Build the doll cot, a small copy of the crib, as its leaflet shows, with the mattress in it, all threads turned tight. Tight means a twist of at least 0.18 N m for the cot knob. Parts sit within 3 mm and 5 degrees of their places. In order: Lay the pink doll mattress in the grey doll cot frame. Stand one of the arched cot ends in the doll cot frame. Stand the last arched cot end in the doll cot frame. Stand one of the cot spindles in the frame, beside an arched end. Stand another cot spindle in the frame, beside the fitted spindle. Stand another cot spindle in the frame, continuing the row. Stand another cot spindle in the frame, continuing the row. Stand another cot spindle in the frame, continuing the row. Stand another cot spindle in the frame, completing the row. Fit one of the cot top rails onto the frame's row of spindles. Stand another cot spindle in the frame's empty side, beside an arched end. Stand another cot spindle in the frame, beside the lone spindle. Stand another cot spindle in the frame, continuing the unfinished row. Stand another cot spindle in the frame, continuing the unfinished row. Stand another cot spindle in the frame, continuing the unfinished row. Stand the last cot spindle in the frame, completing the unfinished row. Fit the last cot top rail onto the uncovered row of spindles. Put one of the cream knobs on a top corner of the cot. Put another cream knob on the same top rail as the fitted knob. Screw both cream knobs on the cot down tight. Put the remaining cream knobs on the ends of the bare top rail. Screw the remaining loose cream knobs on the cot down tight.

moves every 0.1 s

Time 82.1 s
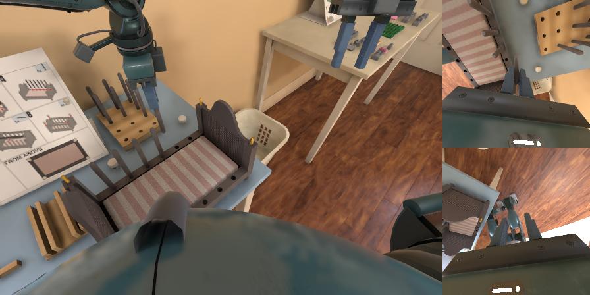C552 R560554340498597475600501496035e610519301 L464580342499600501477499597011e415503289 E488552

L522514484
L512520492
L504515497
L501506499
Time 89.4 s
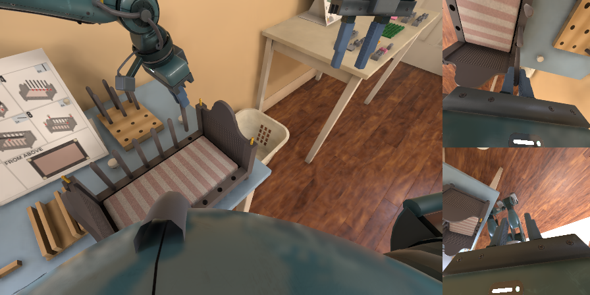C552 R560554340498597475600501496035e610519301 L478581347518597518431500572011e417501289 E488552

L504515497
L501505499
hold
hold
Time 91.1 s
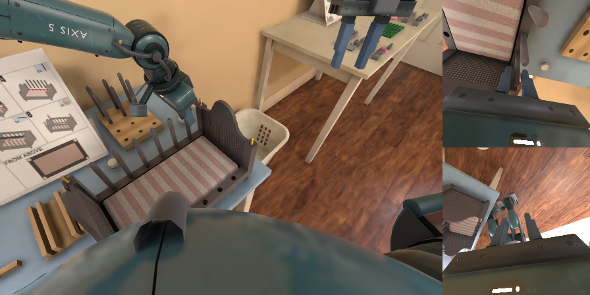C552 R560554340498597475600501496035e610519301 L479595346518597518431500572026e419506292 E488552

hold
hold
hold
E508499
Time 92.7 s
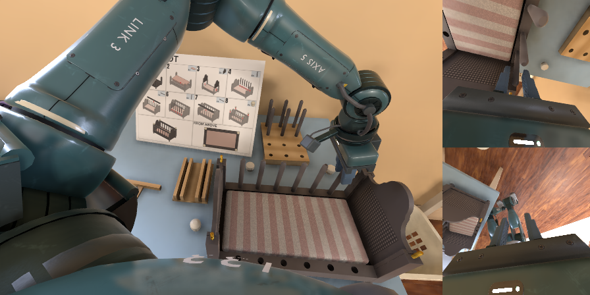C545 R621556258480597484564501423035e624521195 L571597322526597498507500600026e491508331 E536545

hold
hold
L500485500
L499469500500500500505
L495459501
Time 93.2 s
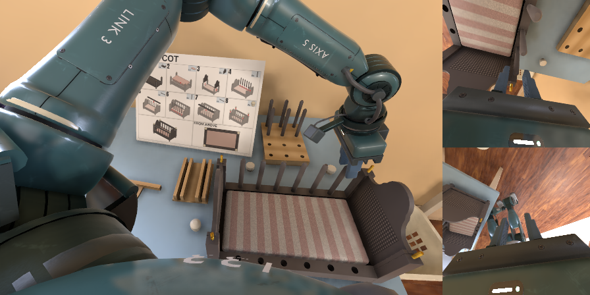C545 R621556258480597484564501423035e624521195 L571589322526597499507500600031e489506331 E536545

L487460502499499500505
L472473506499496500500e469480501
L457489510499493500500e459483504
L445500513498489500500e449491508
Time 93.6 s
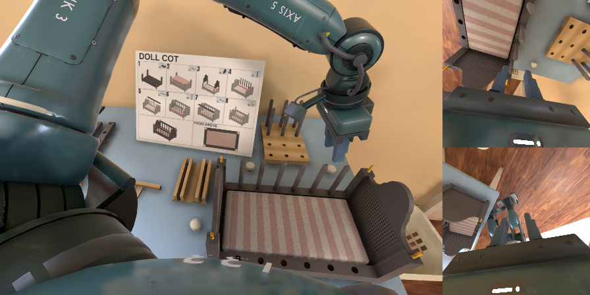C545 R621556258480597485564501423035e624521195 L557579326526596499500501600033e476498331 E536545

L439504514497487501500e439507515
L436506515497486501500e433519516
L435506516497484501500e430526512
L436505515497483501500e430530505
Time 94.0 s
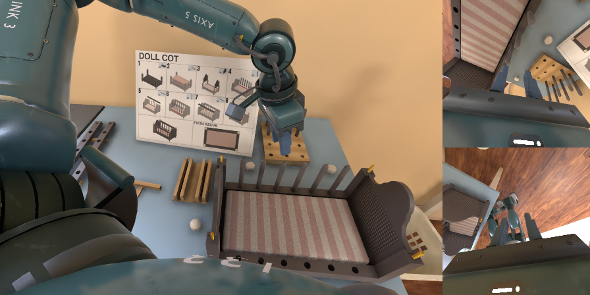C545 R621556258480597484564501423035e625521195 L534581331526597500482505598033e448503337 E536545

L435506515497482502500e430537499
L436506515497481503500e433541492
L435507516497480503500e435541483
L436509515497480503500e440541476
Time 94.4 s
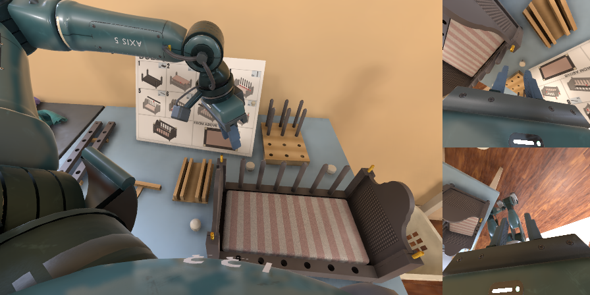C545 R621556258480597484564501423035e625521195 L503583338524597503453509588033e419520333 E536545

L438512515497480503500e446542471
L438517515497480503500
L438520514496480504500
L437521514496480504500
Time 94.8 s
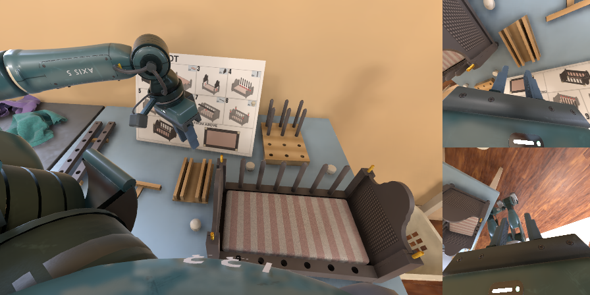C545 R621556258480597485564501423035e625521195 L478590344519598504429511570033e398538319 E536545

L437520514497481504500
L437520515497481505500
L436521514497481505500e484525463
L435521514497481505500e487524464
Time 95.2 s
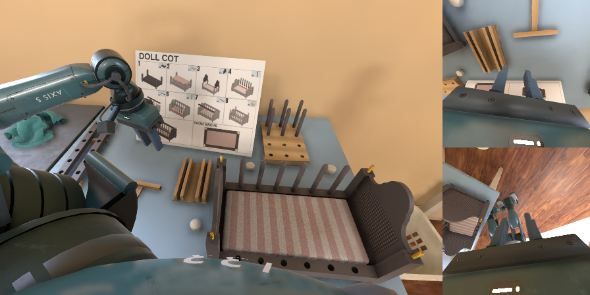C545 R621556258480597485564501423035e624521195 L452599350513599505413509548033e387550302 E536545

L435521514497481505500e490519468
L435521514497482505500e493510475
L435521514497484505500e495507480
L436520514497485504500e497505486
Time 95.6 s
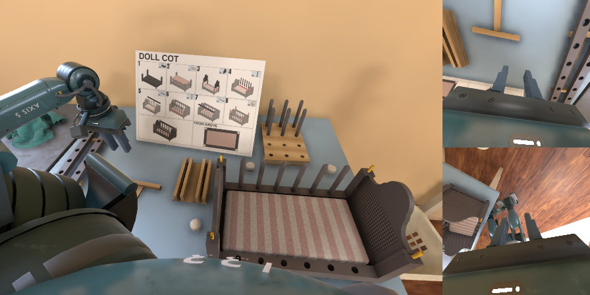C545 R621556258480597484564501423035e624521195 L425607356507600503403506525033e384556290 E536545

L436520514498486504500e498503490
L437520513498487504500e499502494
L439519513498489504500e500500500
L451515510499492503500
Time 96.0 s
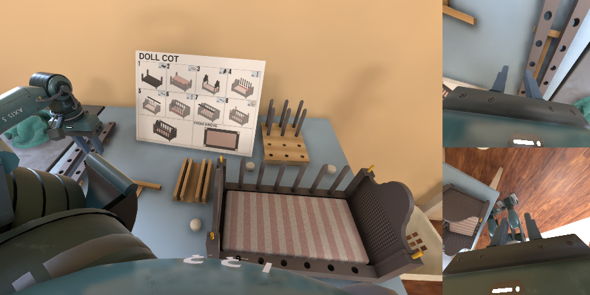C545 R621556258480597485564501423035e625521195 L400615361502600500400502507033e384557287 E536545

L463511508500495503500
L479506504500497502500
L492502502
hold
